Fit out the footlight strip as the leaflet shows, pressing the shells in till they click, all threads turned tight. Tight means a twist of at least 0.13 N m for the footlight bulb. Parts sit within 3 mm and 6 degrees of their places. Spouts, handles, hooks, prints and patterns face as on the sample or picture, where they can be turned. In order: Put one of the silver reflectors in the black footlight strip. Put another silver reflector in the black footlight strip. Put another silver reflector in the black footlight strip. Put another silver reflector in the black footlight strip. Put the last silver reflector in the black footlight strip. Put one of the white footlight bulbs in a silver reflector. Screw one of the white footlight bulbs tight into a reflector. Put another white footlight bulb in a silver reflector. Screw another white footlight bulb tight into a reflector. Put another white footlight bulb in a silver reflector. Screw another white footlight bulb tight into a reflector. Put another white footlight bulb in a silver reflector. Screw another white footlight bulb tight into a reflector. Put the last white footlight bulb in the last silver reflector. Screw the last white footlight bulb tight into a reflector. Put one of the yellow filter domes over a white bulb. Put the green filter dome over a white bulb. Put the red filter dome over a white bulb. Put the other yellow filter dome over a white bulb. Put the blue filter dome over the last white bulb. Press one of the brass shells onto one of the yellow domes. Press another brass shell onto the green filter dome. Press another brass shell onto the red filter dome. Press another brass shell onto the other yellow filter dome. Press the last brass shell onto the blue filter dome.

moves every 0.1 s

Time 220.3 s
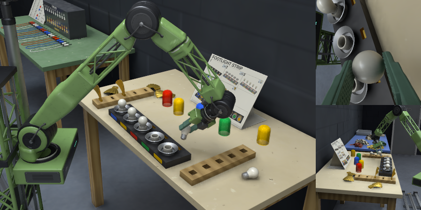C527 R528723617440571538580547537043e486594599

R438490515529484492500
R439491515528486491500
R445493514525489491500
R455496512521491492500
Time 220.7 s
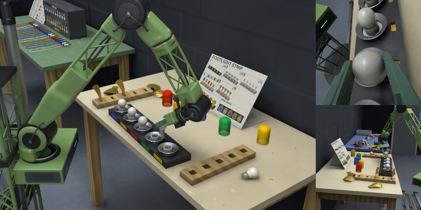C527 R499719624440559554572511568043e475585597

R470501507514494494500
R484504503508497497500
R494503501
R499501501
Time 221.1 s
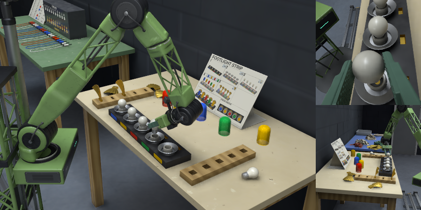C527 R493720625440556558570500572043e474584596

hold
hold
R501506500
R501511500
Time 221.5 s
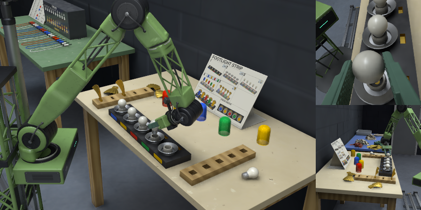C527 R493722626440556557570500572043e475584596

R501511500
R500509500
R500509500
R500508500
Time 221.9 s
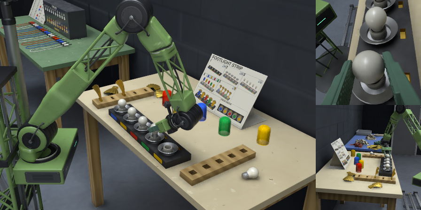C527 R493726626440556557569500572043e478587596

R500504500
hold
hold
R500502500500500499514
hold
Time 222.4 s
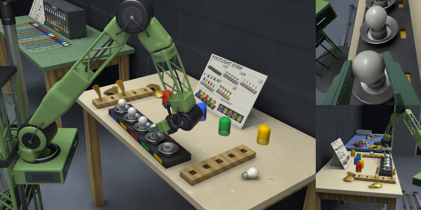C527 R493726626440556558569500572044e479588595

R500501500500500500500
hold
R500500500
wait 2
R501501499497499494500
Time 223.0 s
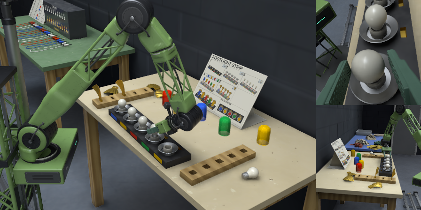C527 R493726626440556558569500572057e479588595

R501502499493497488500
R501501499489495481500
R503503498486493476500
R502502497485491473500
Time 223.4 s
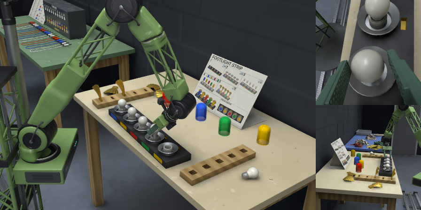C527 R494727625451574546565495576057e466578602

R504503497484489473500
R504502496483486474500
R503501497484484475500
R503500497486482478500
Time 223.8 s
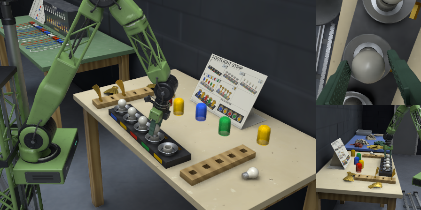C527 R495728623483597516543493590057e448567612

R503500497487480482500
R502500499491482489500
R501500500496486495500
hold
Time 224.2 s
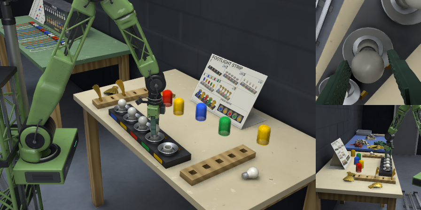C527 R496728623500600501517500599057e441564617

R500500499499498500500
hold
R500500500500500500500
hold
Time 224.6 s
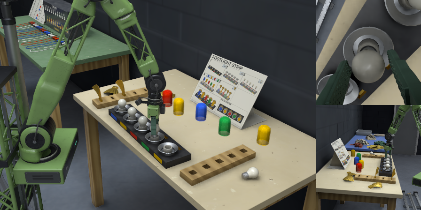C527 R496728623500600500515500599057e441564617

hold
R500500500500500500485
R499501500500503500500
R499501500500517500500
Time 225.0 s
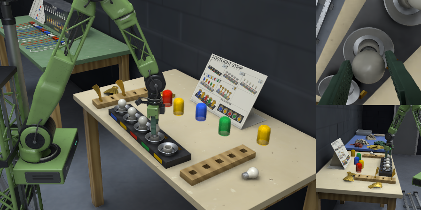C527 R496729623500600500520500598044e441564617

R500500500500532500500
R500500500500539500500
R500500500500540500497
R500500500500540500500
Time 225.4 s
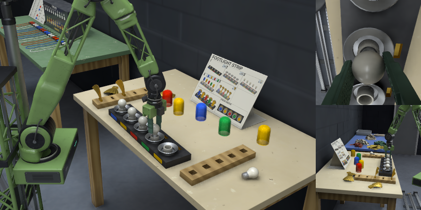C527 R496729623500600500565500576043e442564617

R500500500500540500500
R500500500500540500500
R500500500500540500500
R500500500500540500500
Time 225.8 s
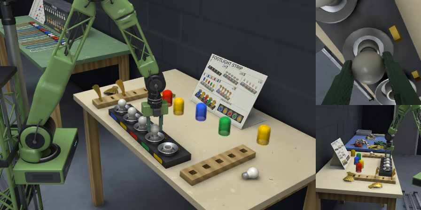C527 R496729623500600500599500517043e442564617

R500500499500540500500
R500500499500540500500
R500500499500540500500
R499500500500540500500
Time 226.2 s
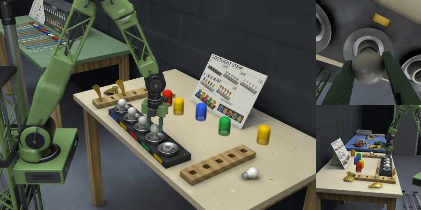C527 R496729623500600500590500457043e442564617

R499500500500540500500
R499500499500540500500
R499499499500540500500
R499499500500540500500
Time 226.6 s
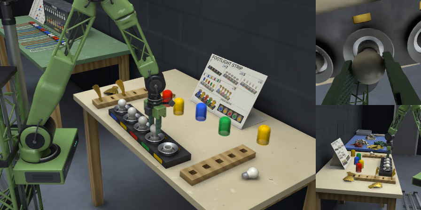C527 R496729623500600500549500413043e442564617

R499500500500540500500
R499500500500540500500
R499500500500540501500
R499500500500540501500
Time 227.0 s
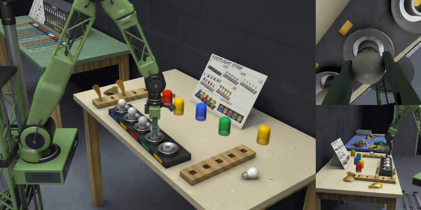C527 R496729623500600500490500400043e442564617

R499500500500540500500
R499500500500539500500
R499499500500539500500
R499499500500540500500
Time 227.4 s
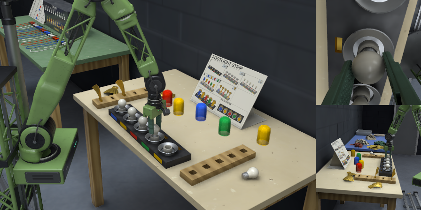C527 R496729622500600500435500424043e442564617

R499500500500540500500
R499500501500540501500
R499500501500540501500
R499500501500540500500
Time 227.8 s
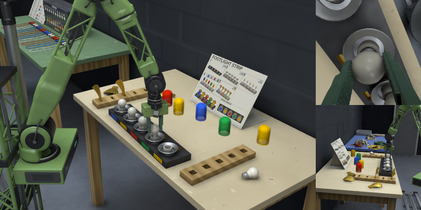C527 R496729622500600500403500475043e442564617

R499500501500540500500
R499500501500540500500
R500499501500540500500
R500499501500540500500
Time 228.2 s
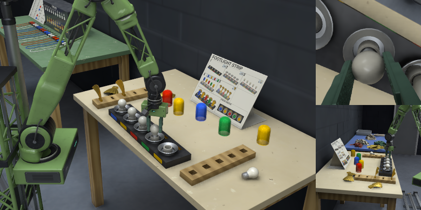C527 R496729622500600500406500535043e442564617

R500500501500540500500
R500500501500540500500
R500500501500540500500
R500499501501540500500
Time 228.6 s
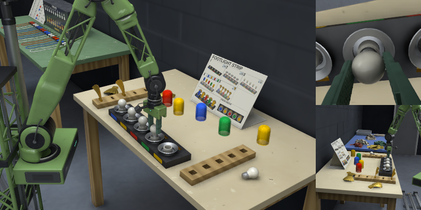C527 R496729623500600500444500583043e442564617

R500499501500537500500
R500499501500523500500
hold
hold
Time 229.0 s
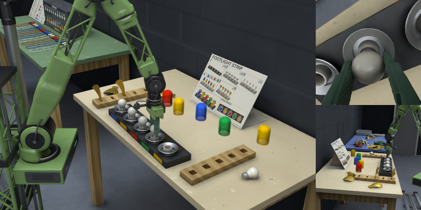C527 R496729623500600500469500595043e442564617

R500499500500500500512
hold
hold
hold
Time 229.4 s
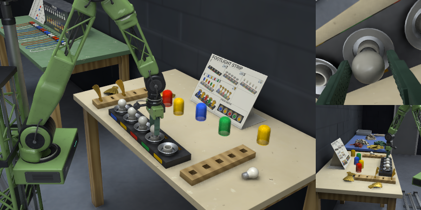C527 R496729623500600500469500595055e442564617

R500500500500497500500
R500500500500482500500
R500500500500467500500
R500500500500461500500
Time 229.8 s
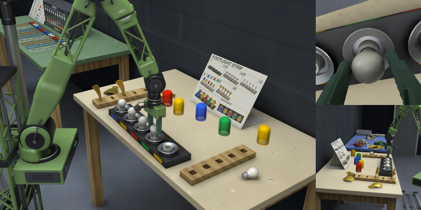C527 R496729623500600500439500580055e442564617

R500500500500460500500
R500500500500459500500
R500500500500459500500
R500500500501460500500
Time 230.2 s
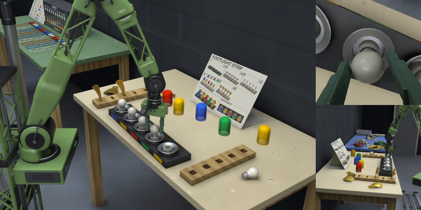C527 R496729623500600500404500529055e442564617

R500500500500460500500
R500500500500459500500
R500500501500459500500
R500500500500460500500
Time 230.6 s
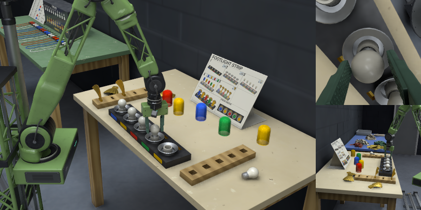C527 R496729623500600500405500468055e442564617

R500500500500460500500
R500500500500459500500
R500500500500459500500
R500500500500460500500
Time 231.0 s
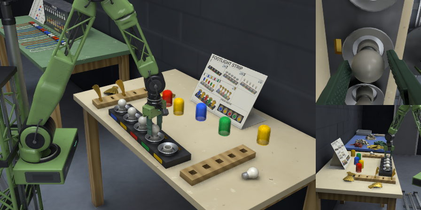C527 R496729623500600500441500419055e442564617

R500500500500460500500
R500500500500459500500
R500500500500459500500
R500500500500460500500
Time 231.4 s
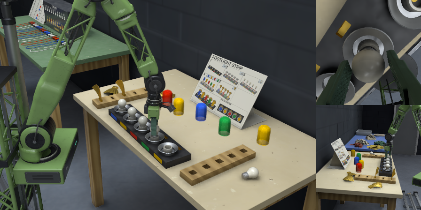C527 R496729623500600500499500400055e442564617

R500500500500460500500
R500500500500459500500
R500500500500459500500
R500500500500460500500
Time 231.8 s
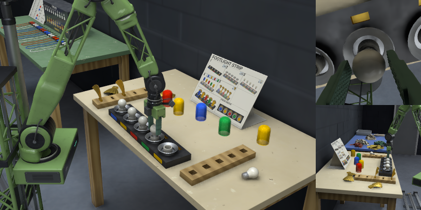C527 R496729623500600500551500414055e442564617

R500500500500460500500
R501500500500459500500
R501500500500459500500
R500500500500460500500
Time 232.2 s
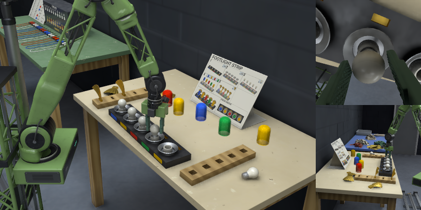C527 R496729623500600500594500467055e442564617

R499500500500460500500
R500500500500460500500
R500500500500459500500
R500500500500459500500
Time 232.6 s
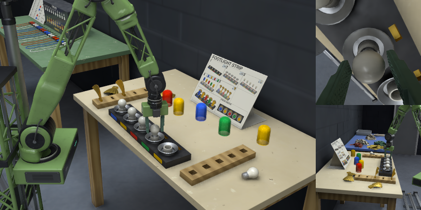C527 R496729623500600500596500528055e442564617

R500500500500460499500
R500500500500460499500
R500500500500462500500
R500500500500477500500
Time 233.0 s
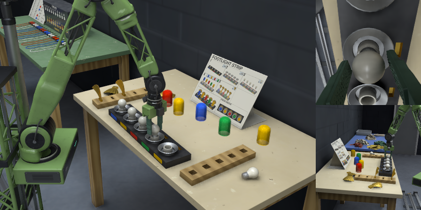C527 R496729623500600500566500575055e442564617

R500500500500492500500
hold
hold
R500500500500500500487
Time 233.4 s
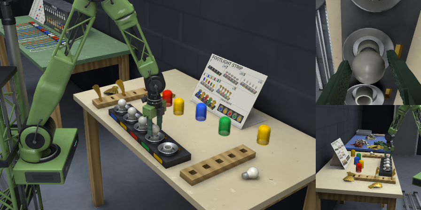C527 R496729623500600500564500577055e442564617

hold
hold
hold
R500500500500503500500
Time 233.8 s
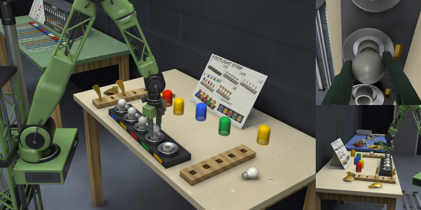C527 R496729623500600500564500577043e442564617

R500500500500518500500
R500500500500533500500
R500500500500539500500
R500500499500541500500
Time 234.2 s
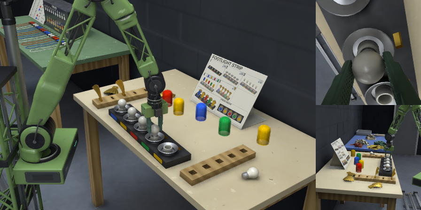C527 R496729623500600500592500538043e442564617

R500500499500541500500
R500500500500541500500
R500500500500541500500
R500500499500540500500
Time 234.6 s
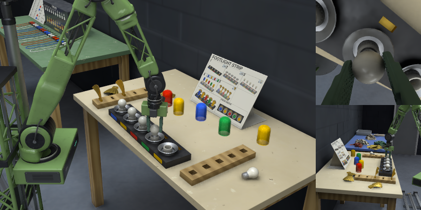C527 R496729623500600500597500477043e442564617

R499500499500540500500
R499500499500541500500
R499500499500541500500
R499500499500540501500
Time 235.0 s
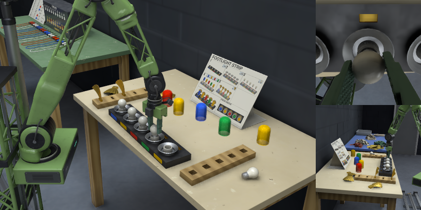C527 R496730623500600500566500425043e442564617

R499500500500540501500
R499500500500541500500
R499500500500541500500
R499500500500541500500
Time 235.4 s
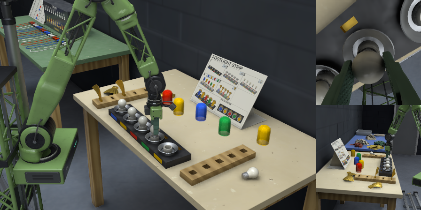C527 R496730623500600500509500400043e442564617

R499500500500541500500
R499500500500540501500
R499500500500540501500
R499500500500541500500
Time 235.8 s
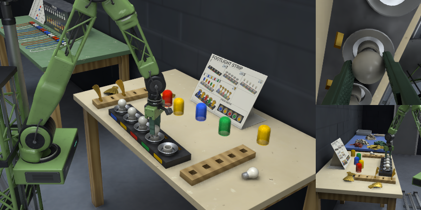C527 R496730623500600500450500414043e443564617

R499500500500541500500
R499500501500540500500
R499500501500540500500
R499500501500541500500
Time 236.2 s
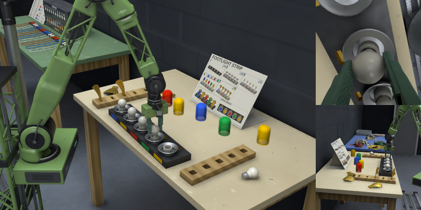C527 R496730622500600500409500459043e443564617

R499500501501541500500
R499500501501540500500
R499500501500540500500
R500500501500541500500
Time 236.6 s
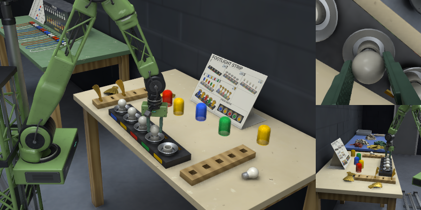C527 R496730622500600500402500519043e443564617

R500500501500541500500
R500500501500541500500
R500500501500540500500
R500500501500540500500
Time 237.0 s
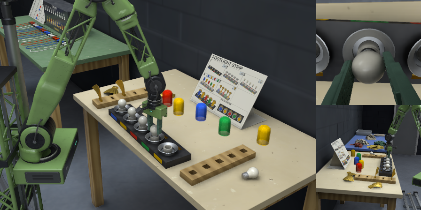C527 R496730622500600500432500573043e443564617

R500500501501541500500
R500500501501538500500
R500500501500523500500
R500500500500508500500
